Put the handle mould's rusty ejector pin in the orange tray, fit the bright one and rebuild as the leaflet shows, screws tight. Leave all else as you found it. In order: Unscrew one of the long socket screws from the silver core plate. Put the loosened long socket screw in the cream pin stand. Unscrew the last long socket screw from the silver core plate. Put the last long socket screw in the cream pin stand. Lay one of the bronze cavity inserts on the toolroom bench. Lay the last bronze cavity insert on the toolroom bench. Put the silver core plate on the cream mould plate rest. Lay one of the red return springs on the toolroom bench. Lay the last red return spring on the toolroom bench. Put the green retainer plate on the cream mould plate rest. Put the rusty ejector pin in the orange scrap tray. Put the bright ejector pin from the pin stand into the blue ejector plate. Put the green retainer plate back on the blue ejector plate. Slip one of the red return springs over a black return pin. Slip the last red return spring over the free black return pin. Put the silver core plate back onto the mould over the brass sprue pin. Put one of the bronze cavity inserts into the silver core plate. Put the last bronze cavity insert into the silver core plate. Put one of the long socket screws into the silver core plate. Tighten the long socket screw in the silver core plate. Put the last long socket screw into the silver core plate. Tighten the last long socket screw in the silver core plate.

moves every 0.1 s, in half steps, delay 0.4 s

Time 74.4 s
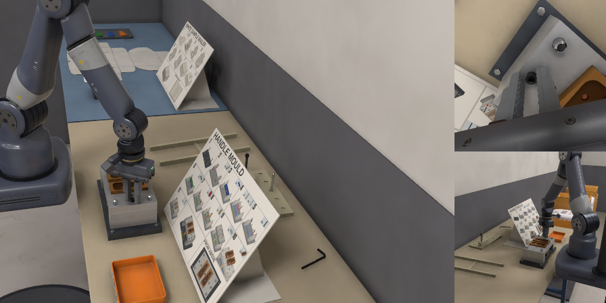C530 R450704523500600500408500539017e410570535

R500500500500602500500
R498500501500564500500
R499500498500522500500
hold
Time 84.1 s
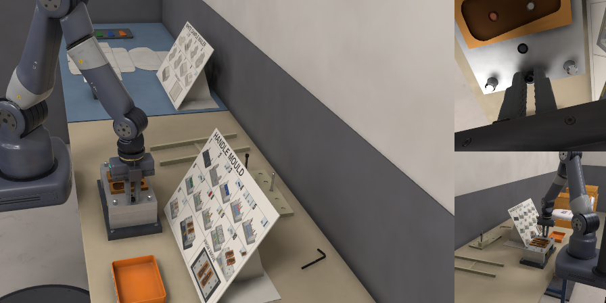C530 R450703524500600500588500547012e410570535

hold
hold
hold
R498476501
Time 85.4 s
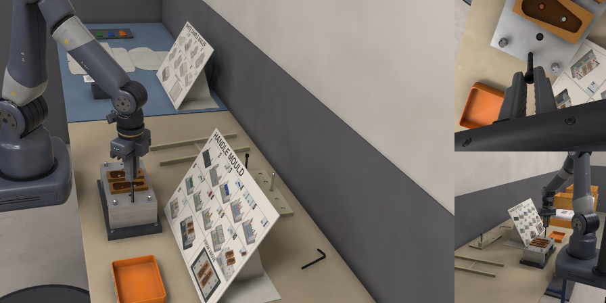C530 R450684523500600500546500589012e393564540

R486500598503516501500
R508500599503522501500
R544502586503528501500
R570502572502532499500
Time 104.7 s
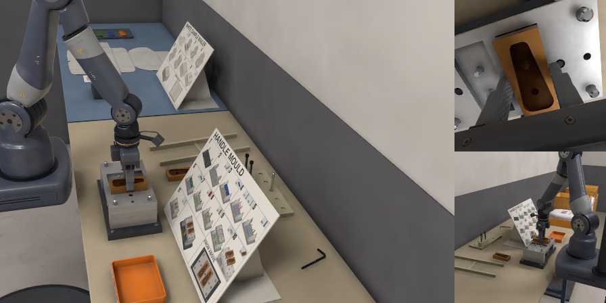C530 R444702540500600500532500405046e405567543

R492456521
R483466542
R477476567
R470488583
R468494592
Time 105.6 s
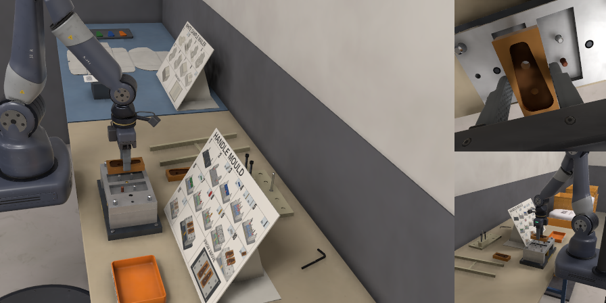C530 R439693554500600499532499405046e392563549

R470520592
R473538584
R474552577
R476562571
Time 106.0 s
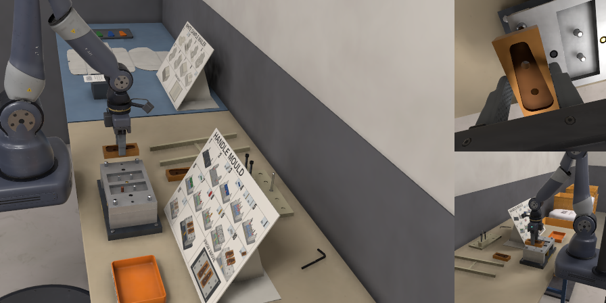C530 R432693575500600499532499405046e390563555

R477564569
R479566566
R481566561502500499500
R485556541
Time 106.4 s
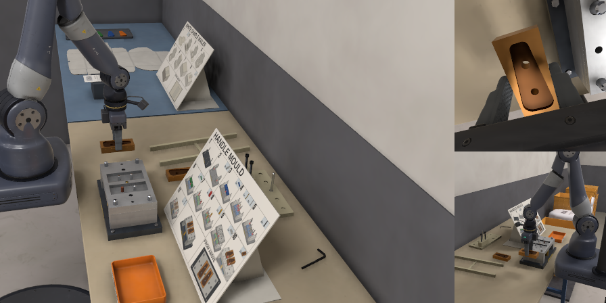C530 R425702594500600499532499405046e396567568

R492542521
R497526508
R498516501
R499506498
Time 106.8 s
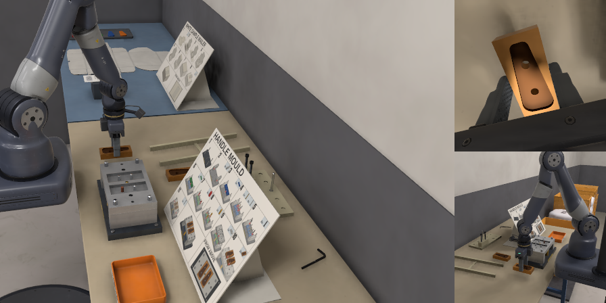C530 R421717609500600500532500405046e404578587

hold
hold
R501502497500500500514
R501502497500500500507
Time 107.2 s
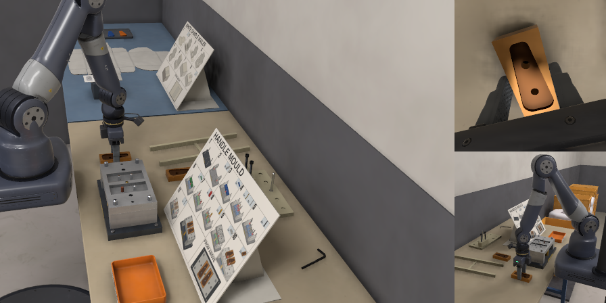C530 R419725612500600500533500405046e407584595

hold
R499498498
R499486498
R500466496
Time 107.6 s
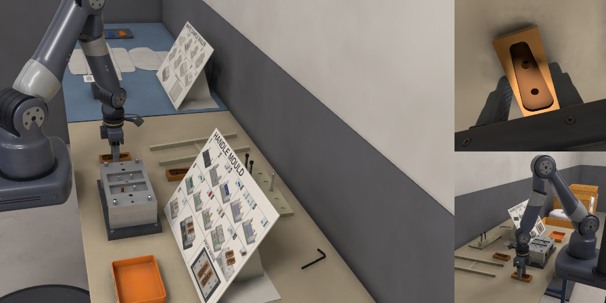C530 R419725612500600500533500405052e407584595

R505446481500500500471
R512430458
R519424437
R523424427
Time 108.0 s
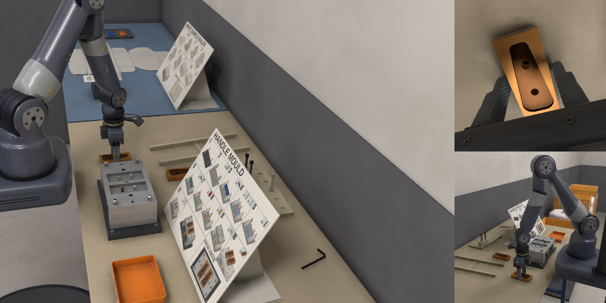C530 R420724612500600500532500405053e407583594

R526430419
R527440412500500500500
R531456406
R533476401
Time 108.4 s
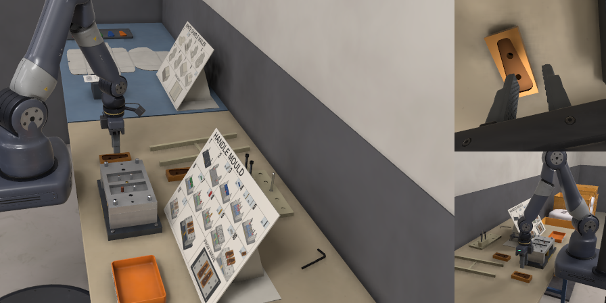C530 R422710604500600500532500405026e401573580

R535490395
R534498393
R534500393
R535500395
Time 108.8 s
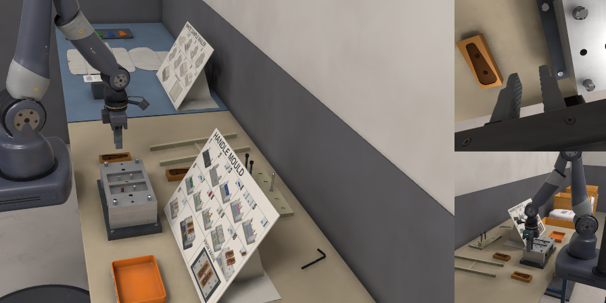C530 R428697586500600501532501405024e393565561

R531500410
R523502433
R515502459
R505500482
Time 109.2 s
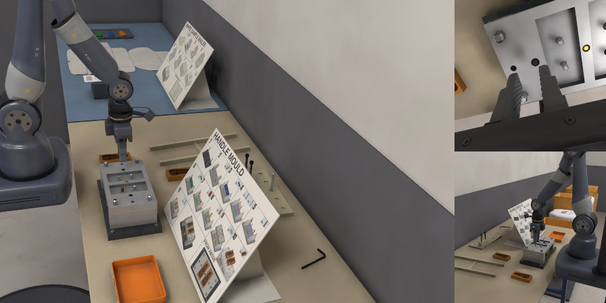C530 R436696563500600501532501405024e394564552

hold
R500500500
hold
hold
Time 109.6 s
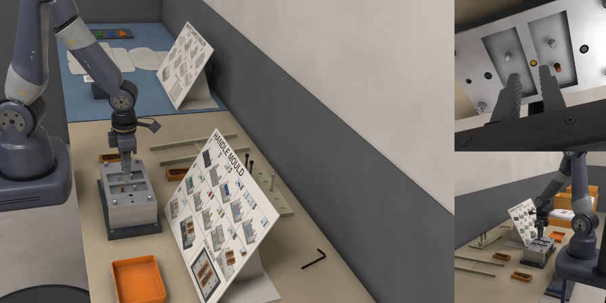C530 R441696548500600501532501405024e397565546

R500518500
R500536500
R502542499
R502542499
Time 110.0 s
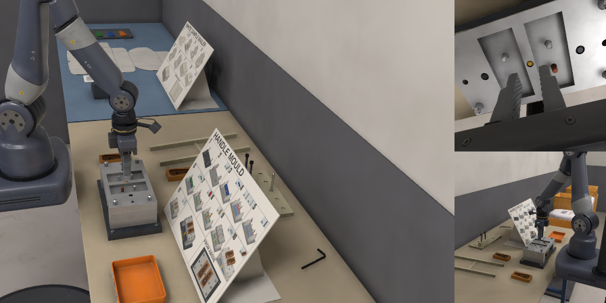C530 R441696548500600500532500405024e397565546

R500530500
R500516500
R499506498
R499502498
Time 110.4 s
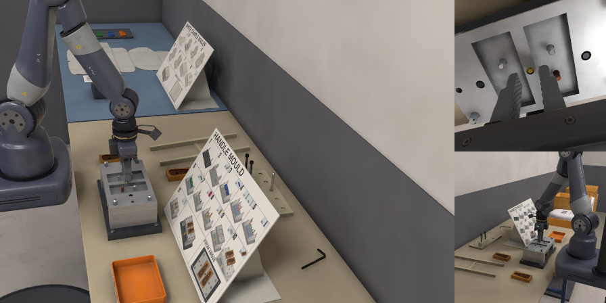C530 R441702548500600500532500405024e404567547

hold
R500500500500500500476
hold
hold
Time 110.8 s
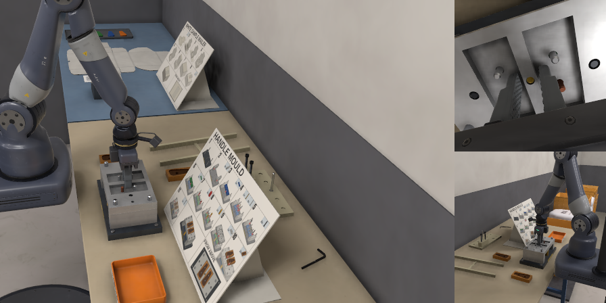C530 R442707548500600500532500405024e410569547

hold
hold
R499494498
R499488498
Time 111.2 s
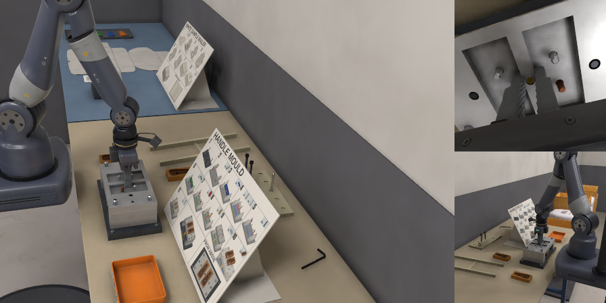C530 R442707548500600500532500405014e410569547

R500482500
R500480500
R500484500
R499480498
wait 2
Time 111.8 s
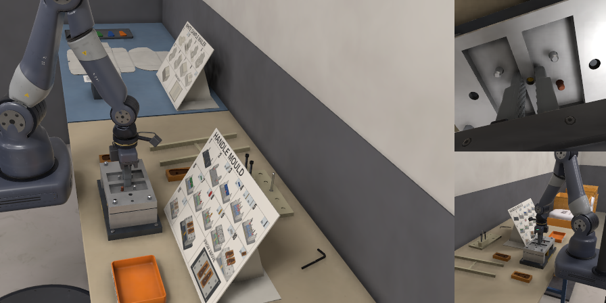C530 R442706548500600500532500405014e409569547

R500474500
R500454500
R502446504
R506448513
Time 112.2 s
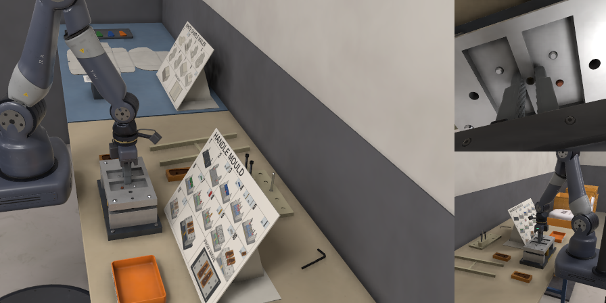C530 R442704548500600500532500405014e406568547

R520460537500498500500
R536472563
R546484580500496500500
R551488591
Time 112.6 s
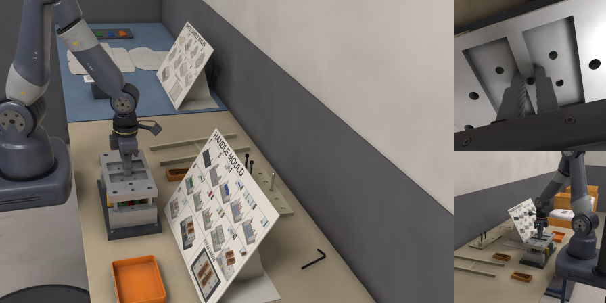C530 R442696548500600500532500405014e399565547

R552492595502496499500
R555492596502496499500
R555492596
R553494597502496499500
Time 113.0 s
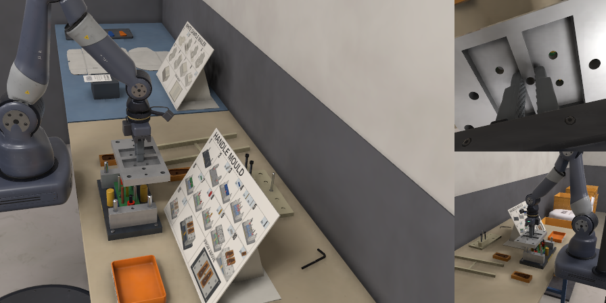C530 R450692563500600499534500406014e399565551

R552502595
R554512594501496497500
R553522592501496497500
R550526590500496500500
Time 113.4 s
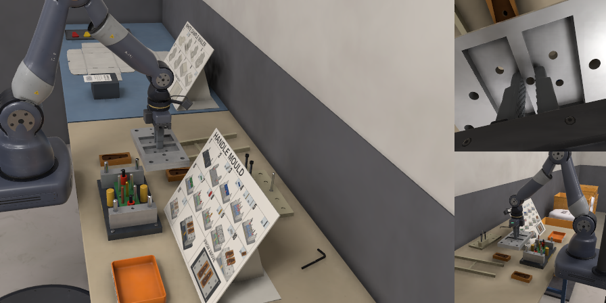C530 R462693584499600500536500407014e408570561

R549528588
R550528590502496499500
R550530590
R552530589502496499500
